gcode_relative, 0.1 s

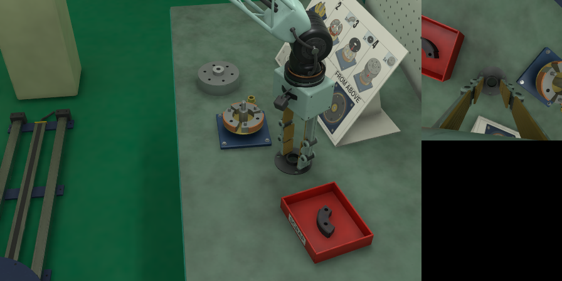R 996 39 29, 0 0 -100, -50 87 0, 51. Camera 724 -929 999, 4 73 -68, 100 -9 -3

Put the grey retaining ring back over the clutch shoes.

G91 G1 X0.0 Y0.0 Z0.0 A-0.4 B-0.1 C0.5 S23.5
